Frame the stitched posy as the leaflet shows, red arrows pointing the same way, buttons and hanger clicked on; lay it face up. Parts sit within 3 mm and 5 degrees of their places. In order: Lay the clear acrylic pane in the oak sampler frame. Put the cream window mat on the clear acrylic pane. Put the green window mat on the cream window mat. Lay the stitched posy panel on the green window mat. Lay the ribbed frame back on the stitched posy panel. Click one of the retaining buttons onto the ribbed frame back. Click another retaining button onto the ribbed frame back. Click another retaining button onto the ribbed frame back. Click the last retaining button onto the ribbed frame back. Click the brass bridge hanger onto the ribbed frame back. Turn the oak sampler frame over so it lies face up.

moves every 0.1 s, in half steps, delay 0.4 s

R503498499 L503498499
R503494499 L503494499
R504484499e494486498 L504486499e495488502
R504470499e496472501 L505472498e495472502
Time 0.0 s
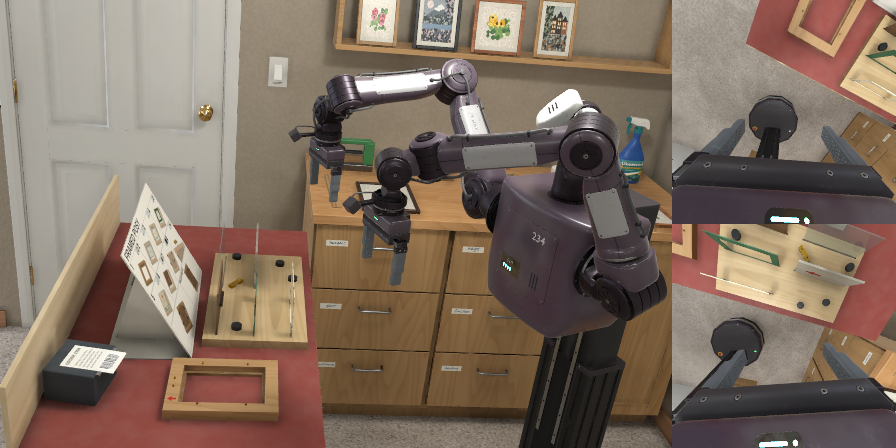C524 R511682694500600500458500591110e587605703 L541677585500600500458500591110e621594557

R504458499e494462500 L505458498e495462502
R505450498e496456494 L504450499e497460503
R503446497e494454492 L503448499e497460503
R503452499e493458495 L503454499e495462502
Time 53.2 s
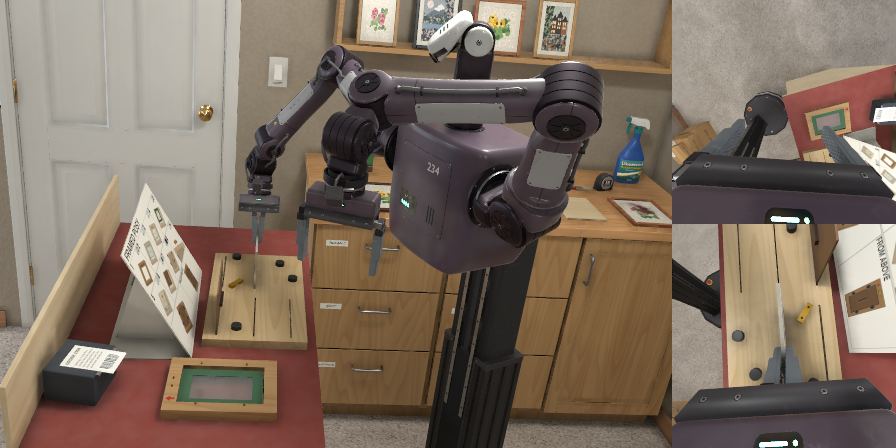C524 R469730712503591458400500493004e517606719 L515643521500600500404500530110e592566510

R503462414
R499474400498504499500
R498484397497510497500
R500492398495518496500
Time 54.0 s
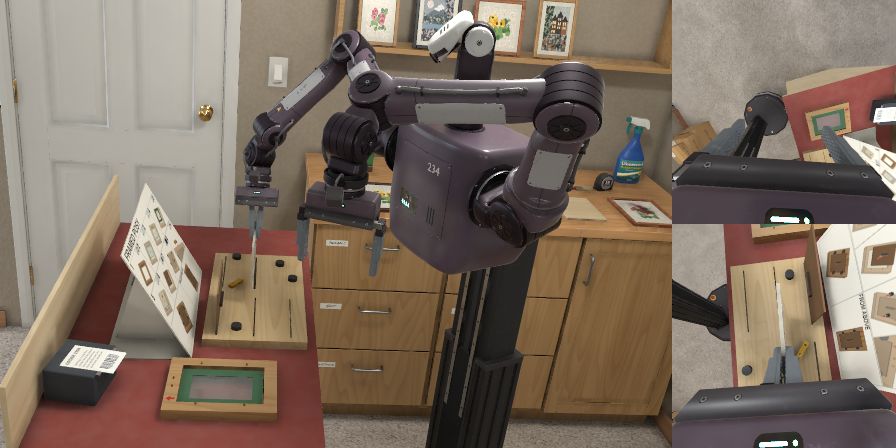C524 R469716689502591458400501497004e523597718 L515644521500600500404500530110e592566510

R498500410492536493500
R498500410492536493500
R499500413492536493500
R499500413493534491500
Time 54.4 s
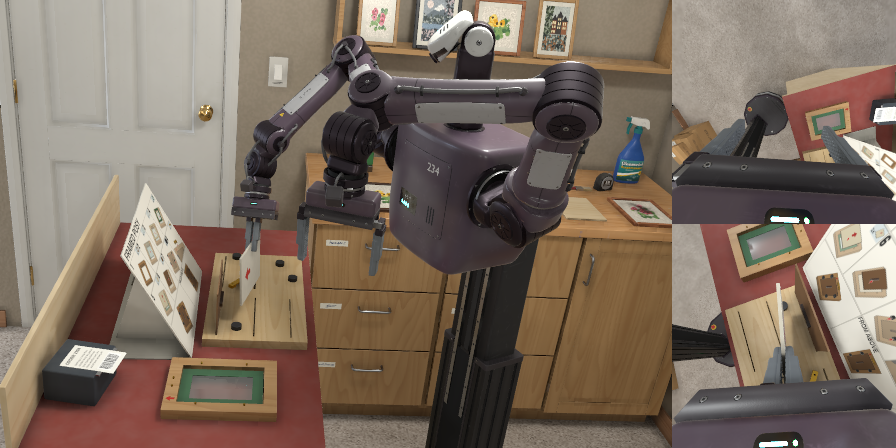C524 R468716670497589454401505516004e524600720 L515643521500600500404500530110e592566510

R500500411493534491500
R500502411492536493500
R499502413494536494500
R499502413494536494500
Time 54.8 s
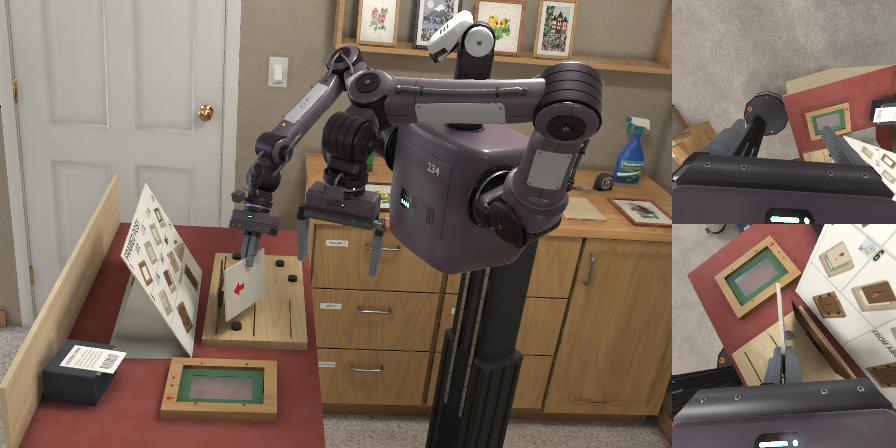C524 R467716648488586451412514545004e521607721 L515643521500600500404500530110e592566510

R498504415492536493500
R498504415492536493500
R500506415493536491500
R501506413493534491500
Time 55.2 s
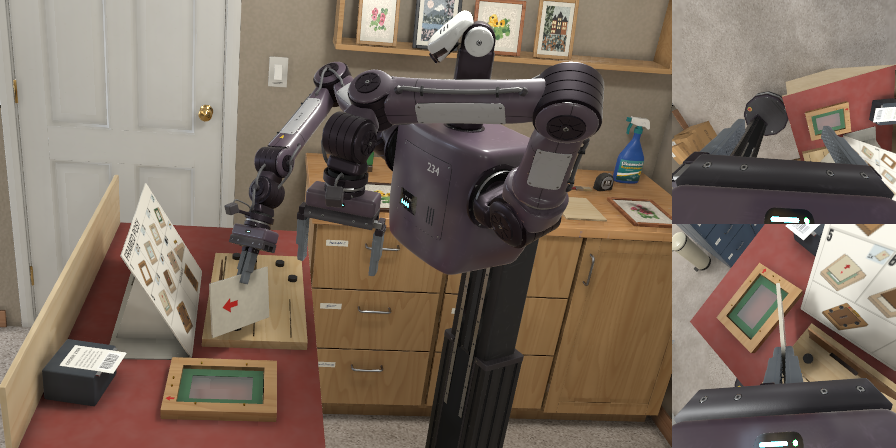C524 R467717629480585451428522566004e513619720 L515643521500600500404500530110e592566510

R499508413492534493500
R498510415494536494500e448580426
R500510417494536492500
R500512422492534493500
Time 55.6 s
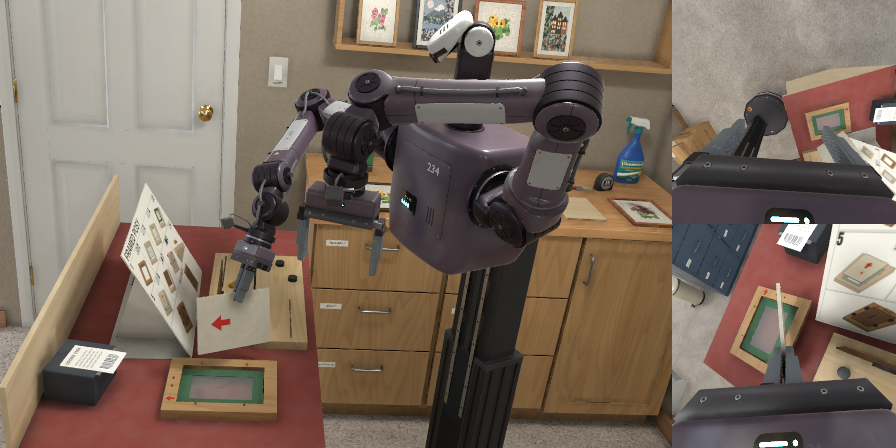C524 R466718610472583452450530581004e502636713 L515643521500600500404500530110e592566510

R502516429494530494500
R503514448496522494500
R502508469497516497500
R503504486
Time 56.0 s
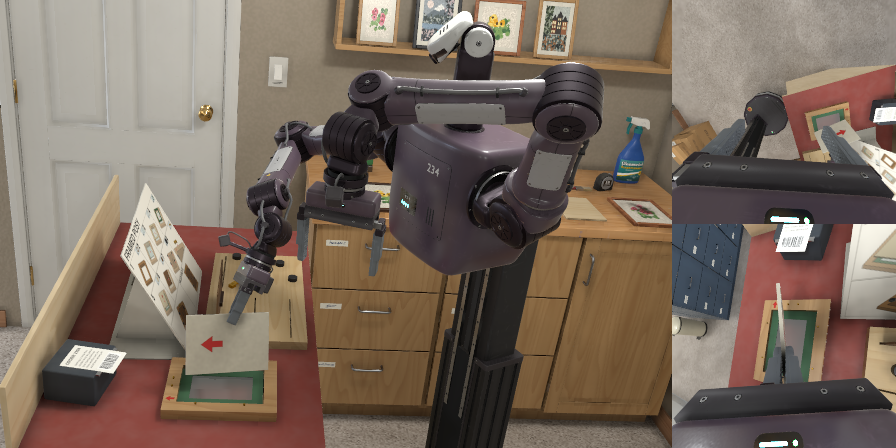C524 R465721591465583457475536590004e491653698 L515643521500600500404500530110e592566510

hold
hold
hold
hold
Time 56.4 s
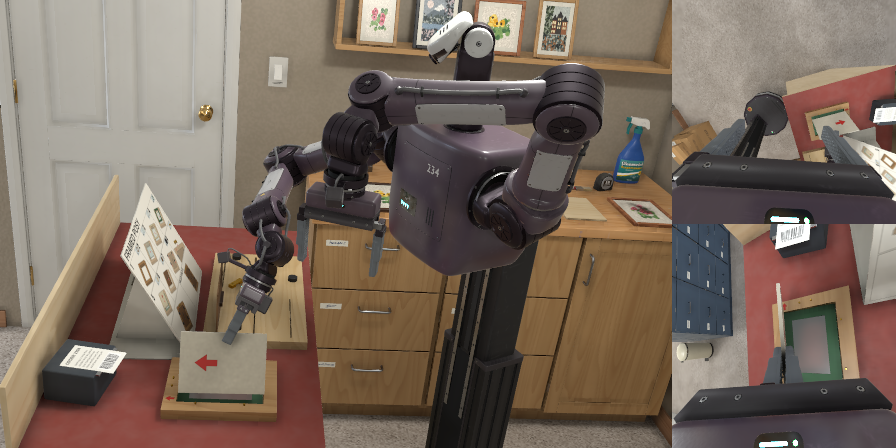C524 R465724579461583460494540591004e488663685 L515644521500600500404500530110e592566510

hold
R500500500
R499500502
hold
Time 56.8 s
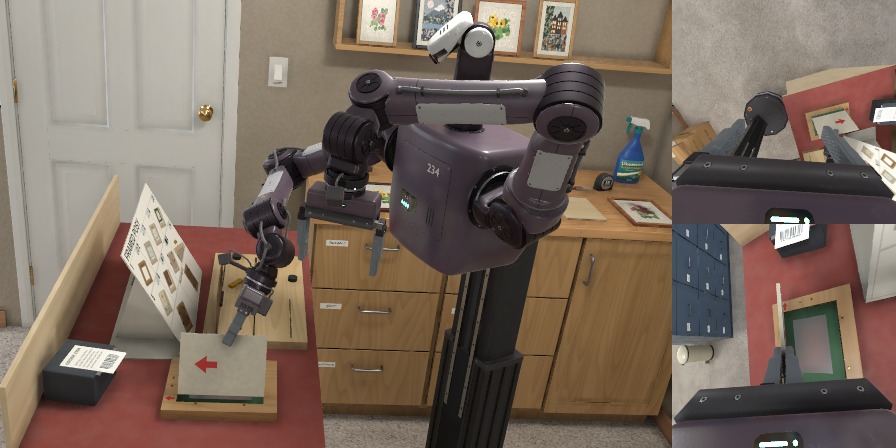C524 R465724579461583461494541591004e487664684 L515643521500600500404500530110e592566510

hold
hold
hold
hold
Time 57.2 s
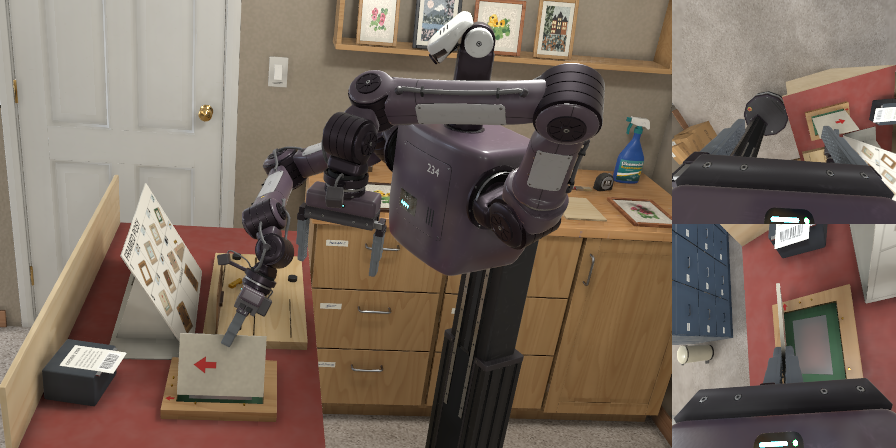C524 R465724579461583461494541591004e487664684 L515643521500600500404500530110e592566510

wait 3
R501504498499500497500
R499510497500500494500
R501512498
R500512500
R500508500
R498502499
R503504499499500504500
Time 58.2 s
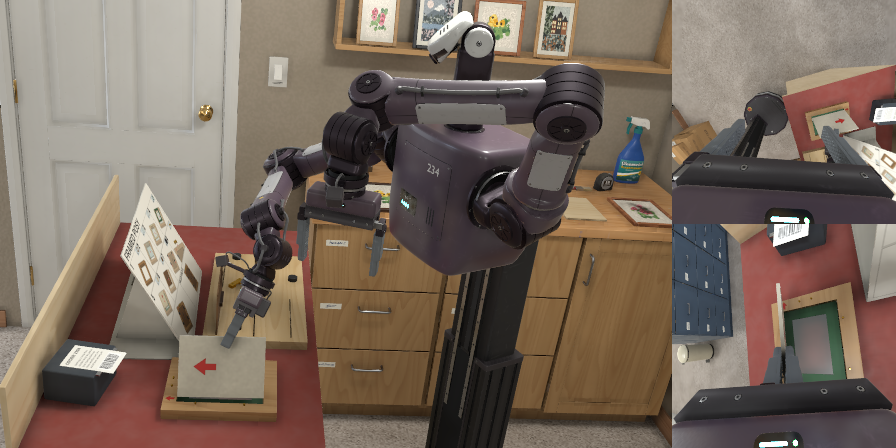C524 R464726579463584461495541591004e487664684 L515643521500600500404500530110e592566510

R506508500499500508500
R506506500
hold
hold
